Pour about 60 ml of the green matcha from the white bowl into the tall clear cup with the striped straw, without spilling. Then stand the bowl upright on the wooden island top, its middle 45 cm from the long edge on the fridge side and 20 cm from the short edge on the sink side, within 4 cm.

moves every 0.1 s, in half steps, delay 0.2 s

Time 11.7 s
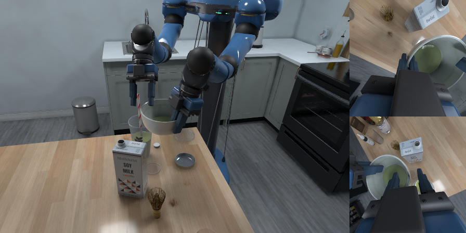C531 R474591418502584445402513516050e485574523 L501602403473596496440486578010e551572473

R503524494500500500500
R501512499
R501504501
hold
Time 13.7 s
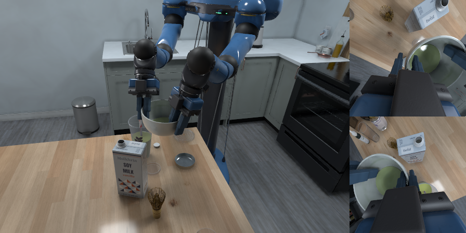C531 R475601415500584446402510516011e486575523 L501602403472596496440486578028e551572473

R500494503 L507470502
R500490503499496499500 L508452500
R497488503499490499500 L514436497
R493486504500484497500 L524424493
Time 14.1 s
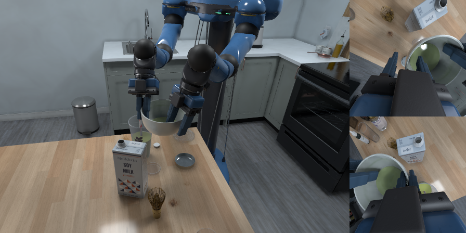C531 R474600416500584446402511516011e486575523 L501599402472596496440486578052e551570472

R490484504499476496500 L541432485500496500500
R486478505497468497500 L564460471500488500500
R480476505494464503500 L578486463500484500500
R477472502489462508500 L584494461500484500500
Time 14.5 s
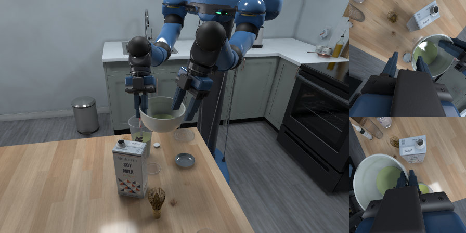C531 R473598416507584446401511504011e483572523 L507584400472596495439486578052e553560470

R476474501486462511500 L578498466500486500500
R475472500484464512500 L567498474500488500500
R476470501484464515500 L550498483500490500500
R476470501484466518500 L533498491500494500500
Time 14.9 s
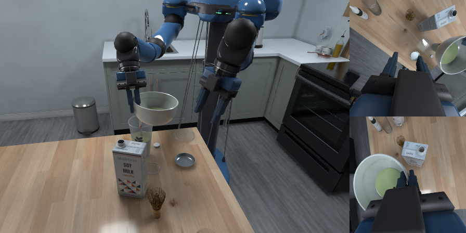C531 R468594416518581444403504474011e477568523 L524583392473596492430486570052e563559466

R476474501483468519500 L518498496500496500500
R477476500484468521500
R477478500487468524500
R480478500487470527500
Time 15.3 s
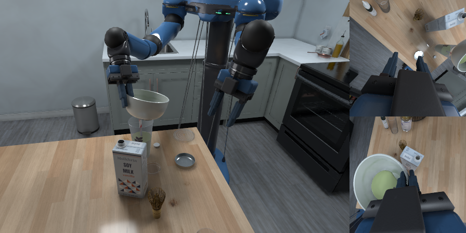C531 R463589416522577440413488453011e473566524 L532583389473596491426486566052e567559465

R483484500485474528500
R484490498487478527500
R484496498488482522500
R486502500487488518500
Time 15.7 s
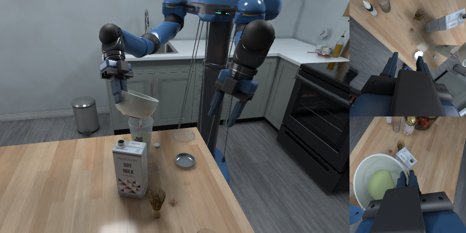C531 R458584415520574436434462435011e471565525 L532583389473596491426486566052e567559465

R489508500490494513500
R493512498493498507500
R497506500
R500500503499500501500
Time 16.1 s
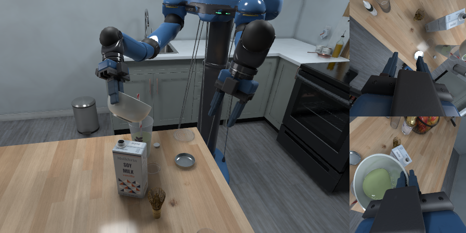C531 R454586414516571431448447434011e470571526 L532583389473596491426486566052e567559465

hold
R503498503
hold
hold
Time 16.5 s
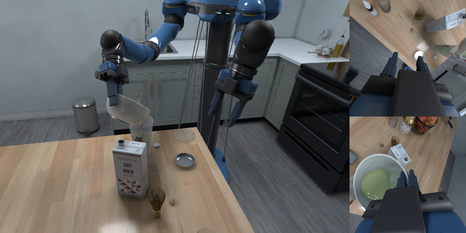C531 R454587414514569429449444435011e470573526 L532583389473596491426486566052e567559465

hold
hold
hold
hold
